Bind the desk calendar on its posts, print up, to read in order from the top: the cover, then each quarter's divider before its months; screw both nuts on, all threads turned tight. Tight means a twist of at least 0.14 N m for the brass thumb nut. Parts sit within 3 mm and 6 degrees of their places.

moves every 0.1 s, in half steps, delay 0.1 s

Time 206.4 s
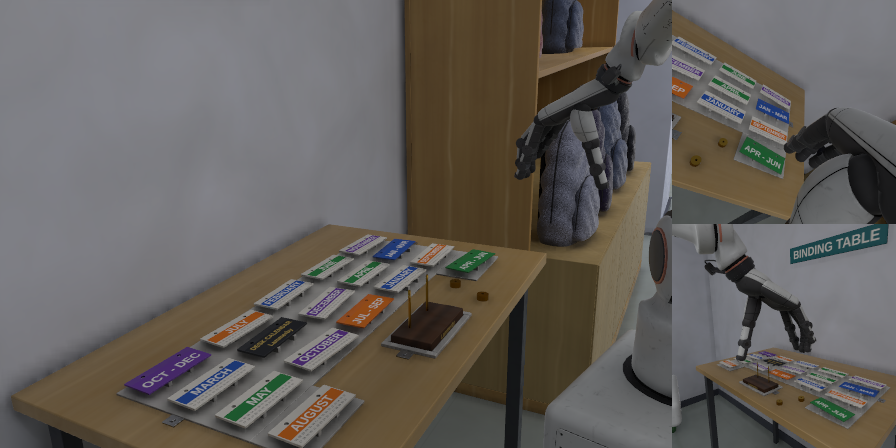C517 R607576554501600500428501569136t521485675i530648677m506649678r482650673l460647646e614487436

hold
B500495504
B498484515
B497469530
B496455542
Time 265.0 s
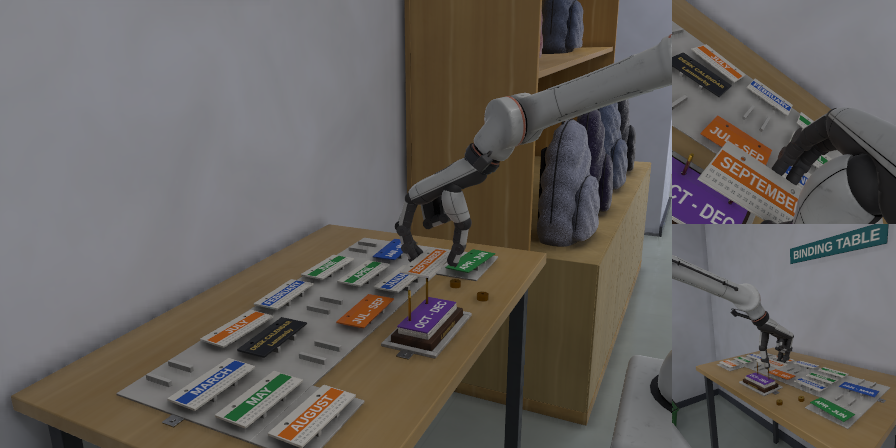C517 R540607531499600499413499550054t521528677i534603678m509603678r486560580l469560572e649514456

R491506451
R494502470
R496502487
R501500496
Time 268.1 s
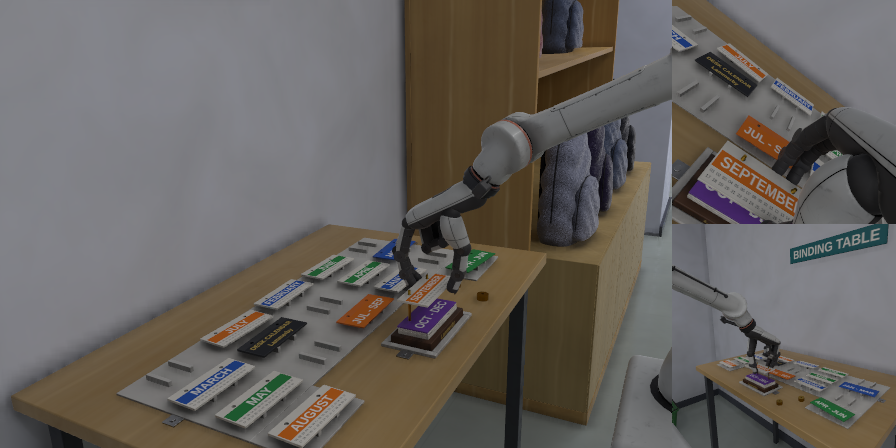C517 R538615519500600499414500551054t521528677i534603678m509603678r486560580l469560572e652514456

R502534500
R500530500
R500526500
R502520500
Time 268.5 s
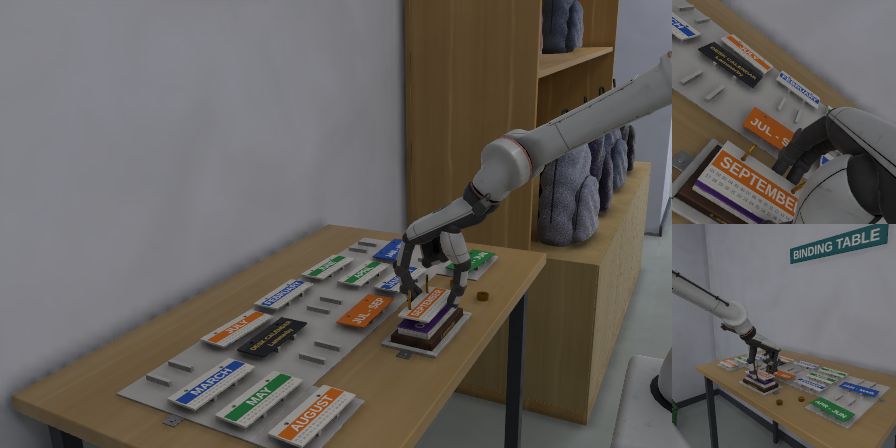C517 R538622519500600499414501551054t521528677i534603678m509603678r486560580l469560572e649513458

R502512500
R500508500
hold
R502500500
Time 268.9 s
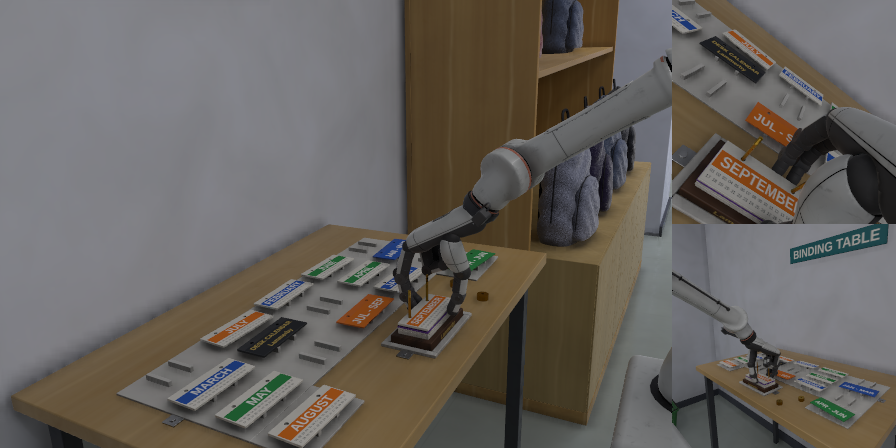C517 R538626519500600499414500550054t521528677i534603678m509603678r486560580l469560572e647513459

hold
hold
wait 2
R500500500498500500500t501506499i500497500m500498500r500501499
R500502500t500502500i500499500m500499500r500501500
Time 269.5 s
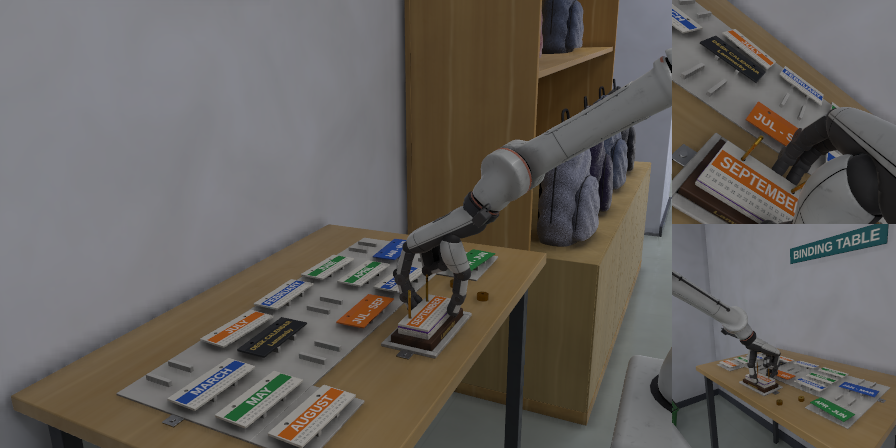C517 R538626519500600499414500550054t521528677i534603678m509603678r486560580l469560572e647513459

R502500500t500499500i500501500m500501500r500499500
R502496500t500499500i500501500m500501500r500499500
R500486500t500498500i500502500m500502500
R500472500t500498500i500502500m500503500
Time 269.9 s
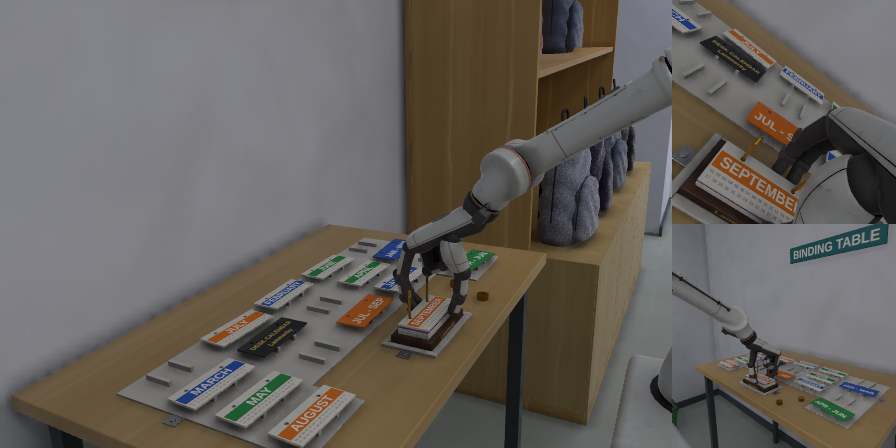C517 R538626519500600498414501551057t521526677i534604678m509604678r486560580l469560572e647513459

R500448500t500496500i500504500m500504500
R498426498t500498500i500504500r500500504l500499502
R490416486r500499505l501497508
R479422470r500498511l501498505
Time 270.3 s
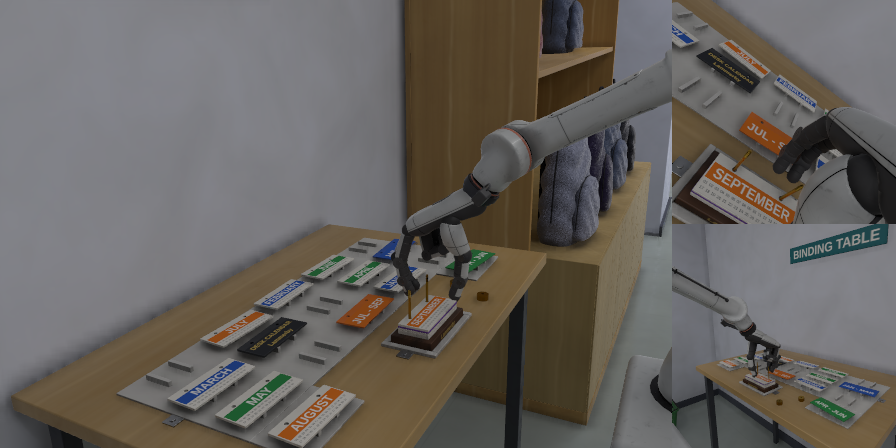C517 R538615519500600499414501551063t521523677i534608678m509608678r486559580l469559572e651514456

R459450447l502496505
R445480428r500499506l501498504
R440498421500500500500r500500503l501498504
R438502419500500500500r500500503
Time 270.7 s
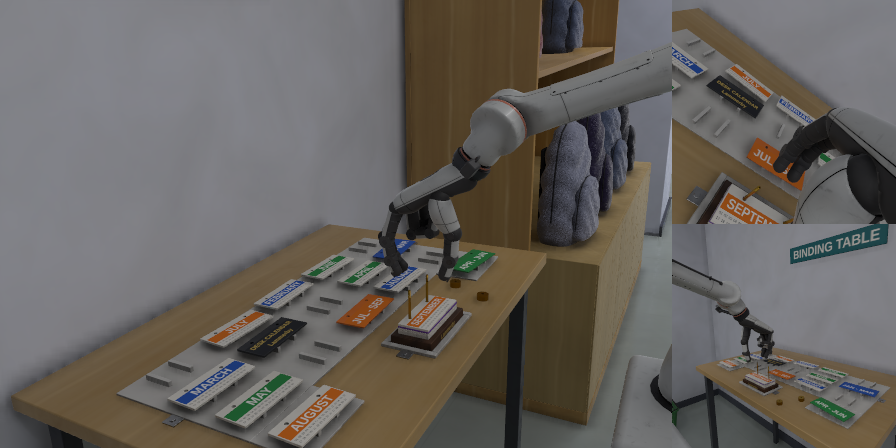C517 R530604508500600499414501551064t521523677i534609678m509609678r486557591l470555580e654514458

R438502419l500500502
R438506419l500501502
R440510421498500502500
R438514419l500501502
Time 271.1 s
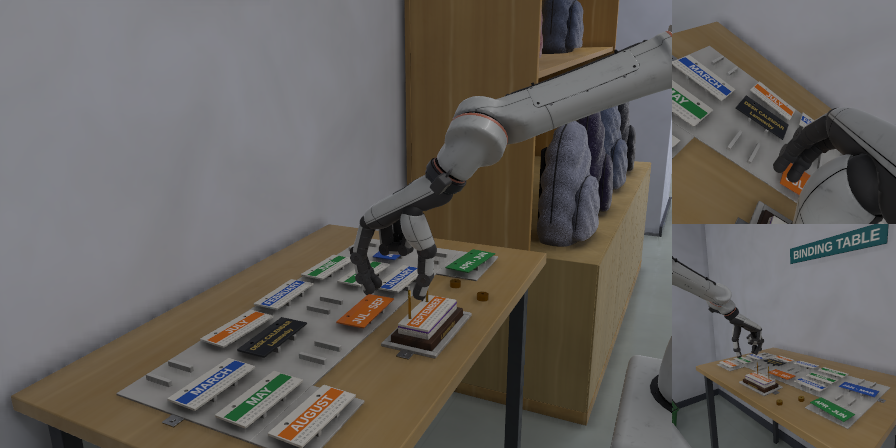C517 R517605490501600500414501551064t521523677i534609678m509609678r486557594l470555583e647513463

R438516421500500502500
R441518424
R442520422
R441522424498500502500
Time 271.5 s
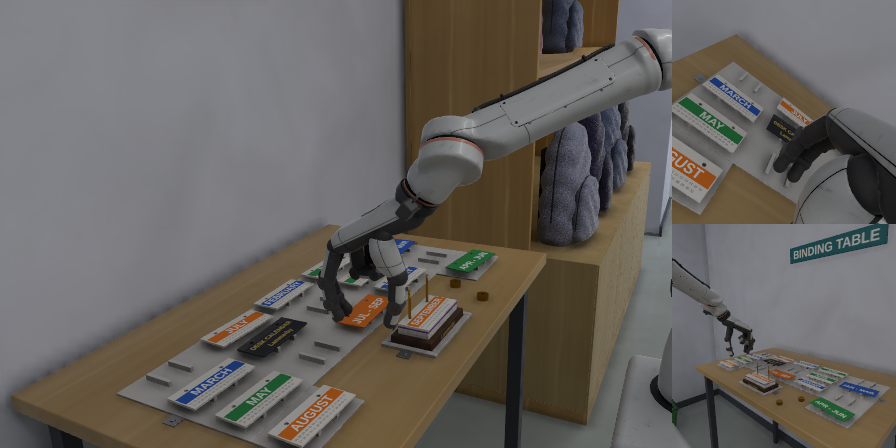C517 R504608472501600501414500552064t521523677i534609678m509609678r486557594l469556585e633513464

R443530426
R448536433
R461544448500500502500
R474546466
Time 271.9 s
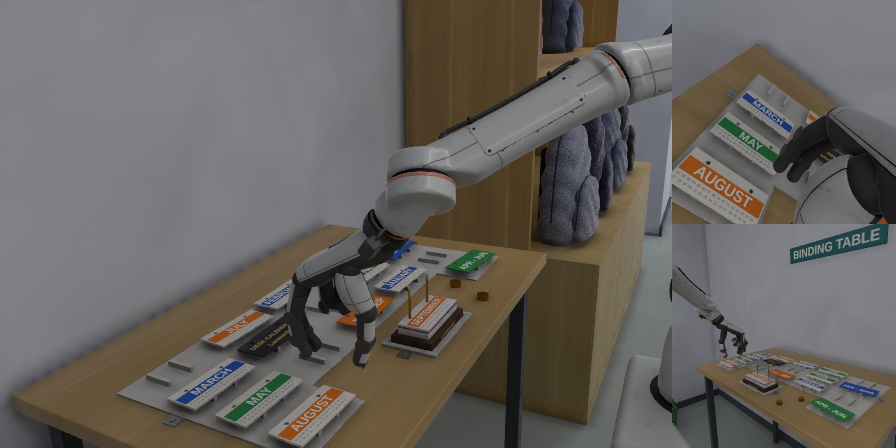C517 R491615455501600500414500552064t521523677i534609678m509609678r486557594l469556585e618515460

R489538484
R499524496
R502510500
hold
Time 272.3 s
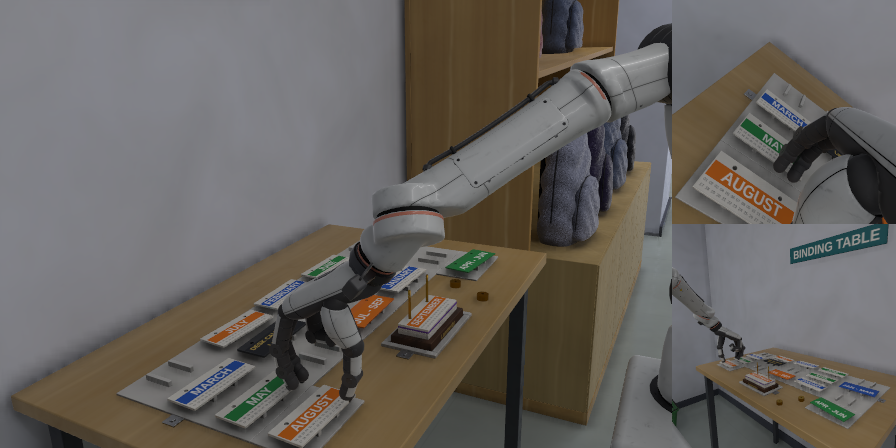C517 R487624450500600500414500552064t521523677i534609678m509609678r486557594l469556585e611517458

hold
hold
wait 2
R504498503
hold
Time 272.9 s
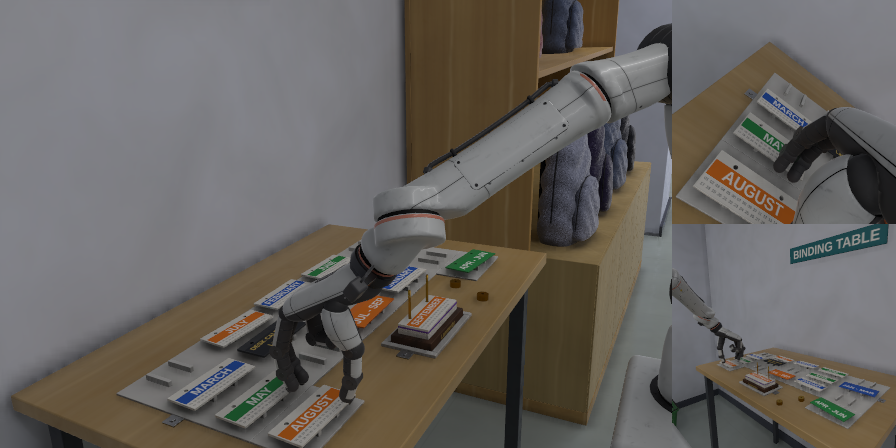C517 R487624450500600500414500552064t521523677i534609678m509609678r486557594l469556585e611517458

hold
hold
R502506498
R502516498
R502526498500502500500
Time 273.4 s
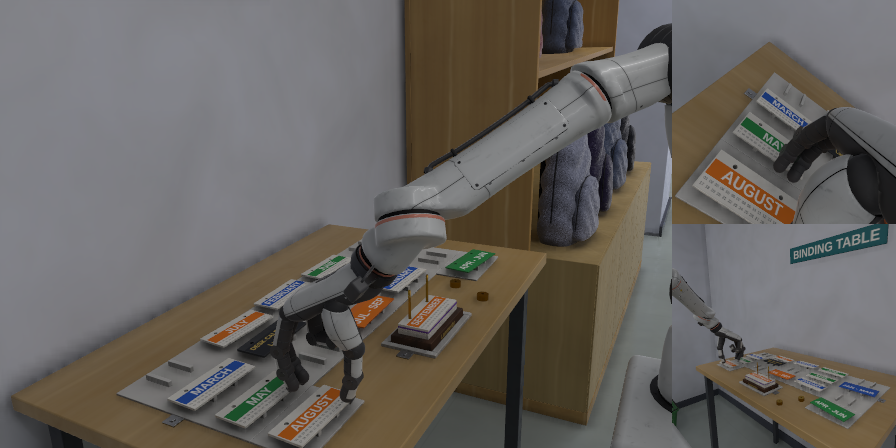C517 R488624450500600500414500552064t521523677i534609678m509609678r486557594l469556585e611517458

R502528500
R502522500
R502514502
hold
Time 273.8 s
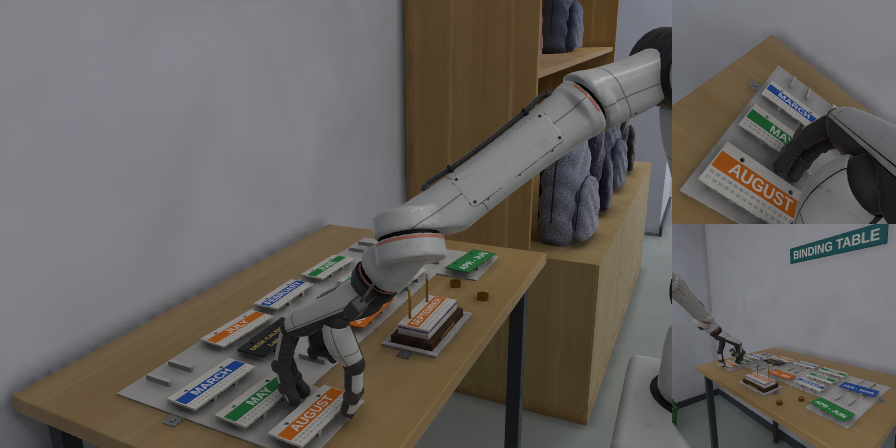C517 R488630450500600500415500553064t521523677i534609678m509609678r486557594l469556585e609518457

hold
hold
R502498500t500506500i499494500m500495500
hold
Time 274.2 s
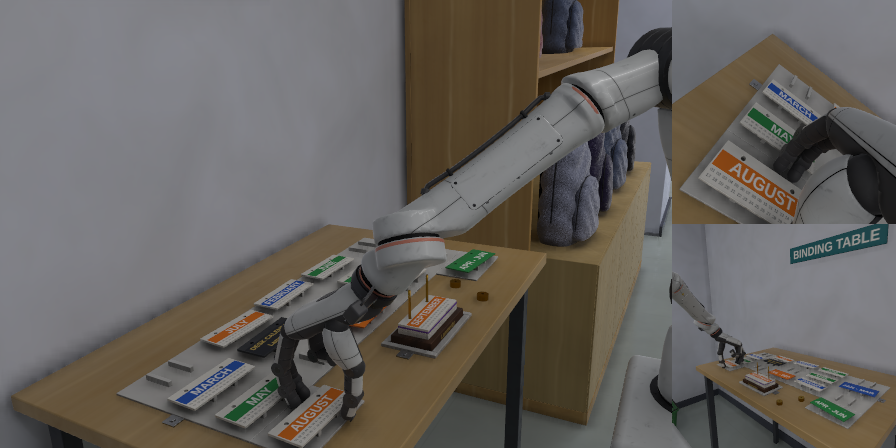C517 R488631450500600500415500553064t521523677i534609678m509609678r486557594l469556585e608518457

Ri500494500m500495500
Rt501500500i500499500m500495500
Rt501503499i500498499m500499499l501500499
Rt501507499i499496499m500498499r500500496l501500497
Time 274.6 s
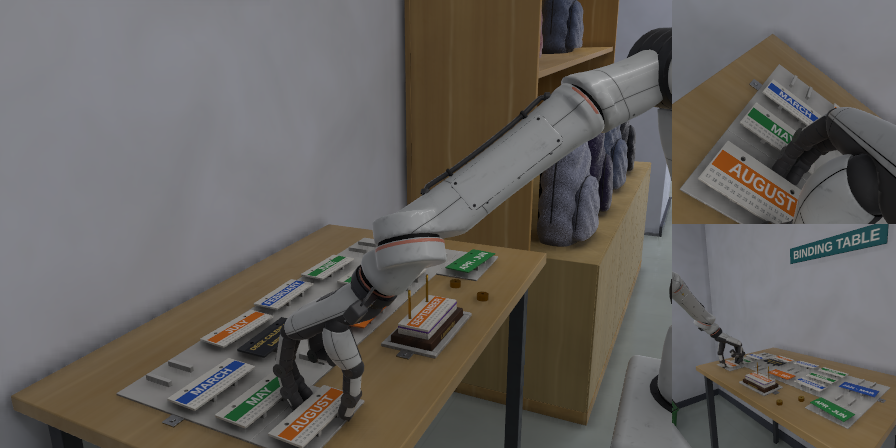C517 R488631450500600500415500553056t521526677i534604678m509603678r486557594l469556585e608518457

R502490500t500509499l501501496
R502478500m500497500r500500496
R507456507r500500496l501501496
R517432519i500495499r500500496
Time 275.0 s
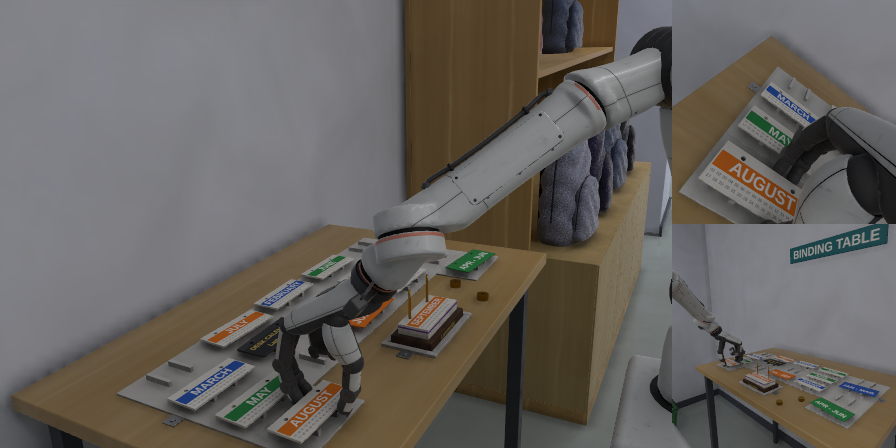C517 R488628450500600500415500553054t521528677i533604678m509604678r486557590l470557581e609518457

R533430539m500497499r500500496l500501497
R551446563498498500500r500501496l500501497
R564462582
R567466586i500496500r499501496l500501497
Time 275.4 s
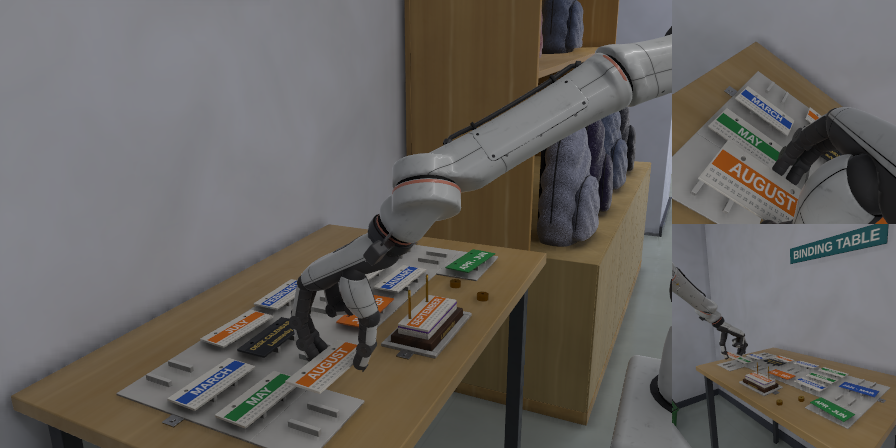C517 R496615461500600499415500552054t521528677i534603678m509604678r486558585l470558577e621515461

R567468584
R565468584r499501497l500501497
R565472584500500500500
R567476586r500502498l500501498
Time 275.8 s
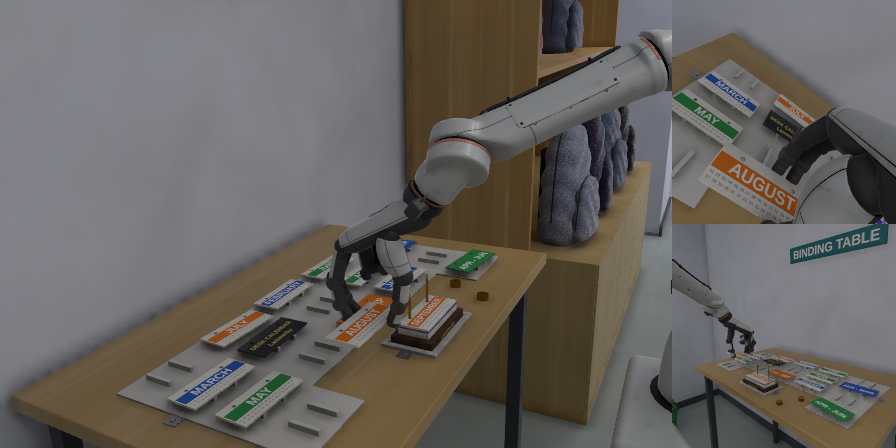C517 R509608479499600499414500552054t521528677i534603678m509604678r486558581l469559574e638513464

R567486586
R567496586
R568506589i499496499r500502499
R567508586
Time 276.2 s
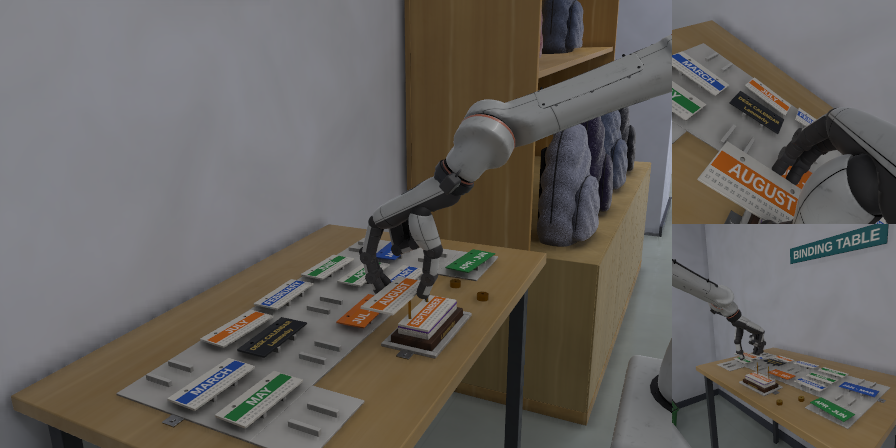C517 R523606499499600498414500552054t521528677i534603678m509604678r486560580l469560572e651514461

R562510581502498500500
R553508571
R542506555
R528504536
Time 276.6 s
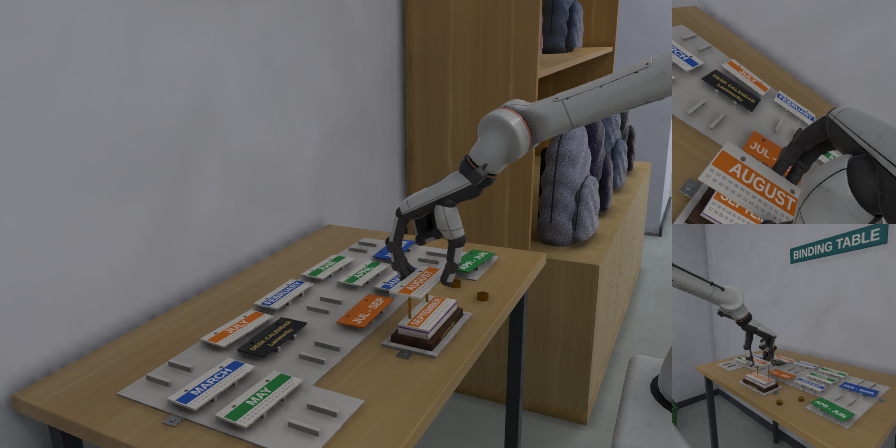C517 R536608515498600498414499551054t521528677i533603678m509604678r486561579l469560572e654514456

R515502519
hold
R502498502
hold
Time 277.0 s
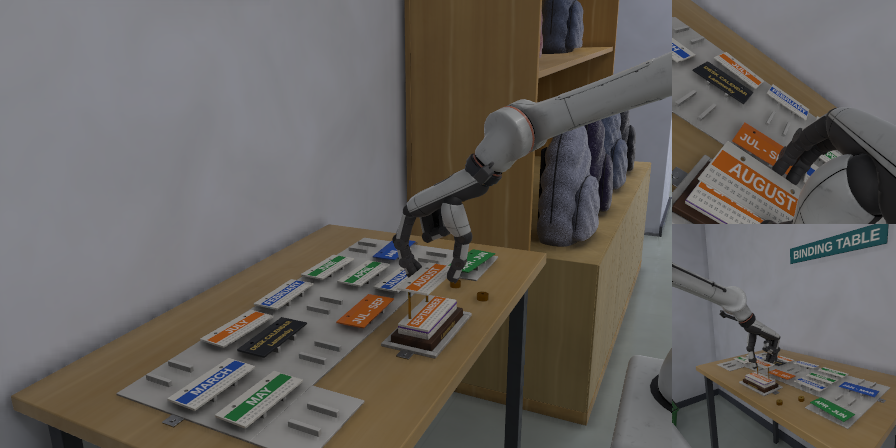C517 R538609519499600498414500551054t521528677i533603678m509604678r486561579l469560572e654514454

hold
hold
hold
R500502498
hold
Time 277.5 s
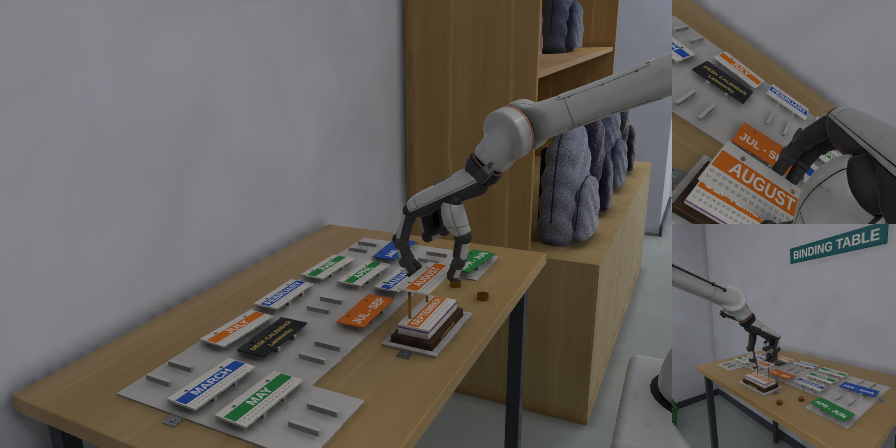C517 R538609519499600499414500551054t521528677i533603678m509604678r486561579l469560572e654514454

hold
hold
hold
R500502502500500498500
R500506502
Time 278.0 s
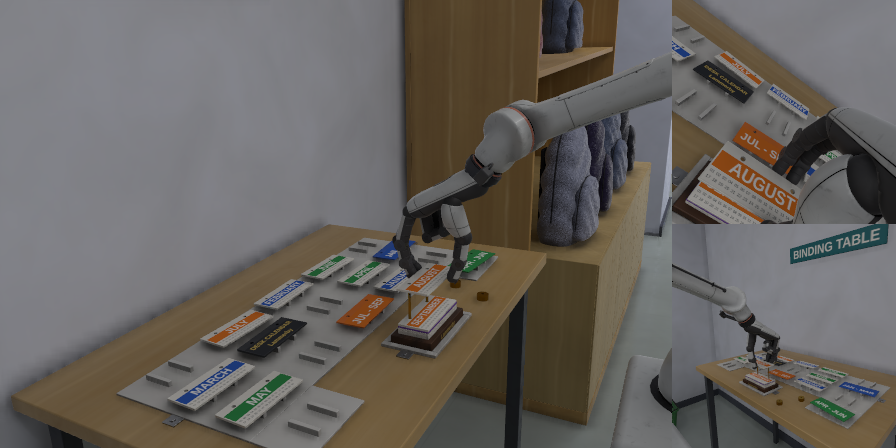C517 R538609519499600499414500551054t521528677i533603678m509604678r486561579l469560572e654514455

R500508500
R502510500
R500510500
R500510500
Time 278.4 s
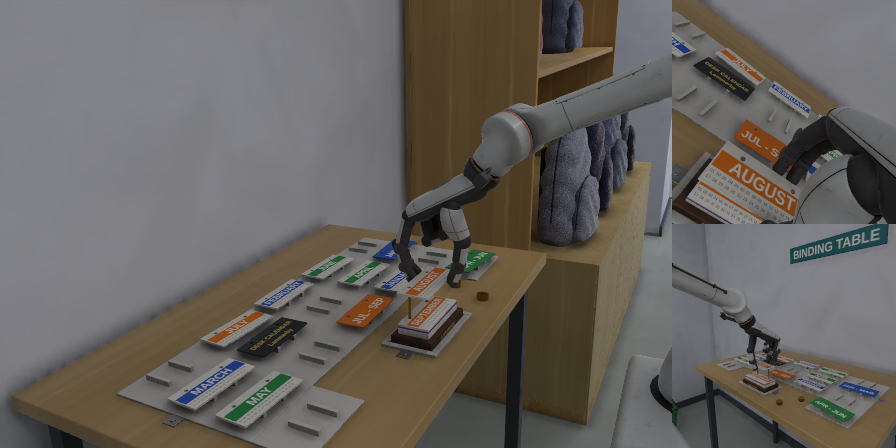C517 R538611519500600499414500551054t521528677i533603678m509604678r486561579l469560572e653514455

R502510500
R502506500
R500502500500502500500
R500500500
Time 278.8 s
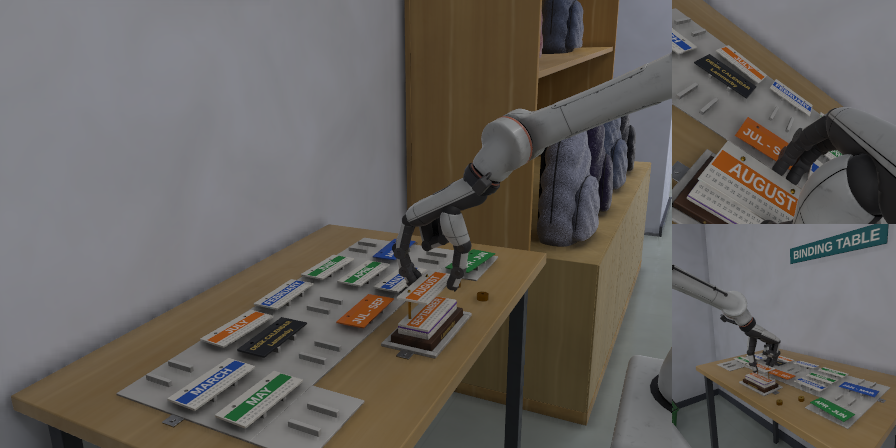C517 R538613519500600499414500551054t521528677i533603678m509604678r486561579l469560572e652514456

hold
hold
R502506500
R502514500
R502524500
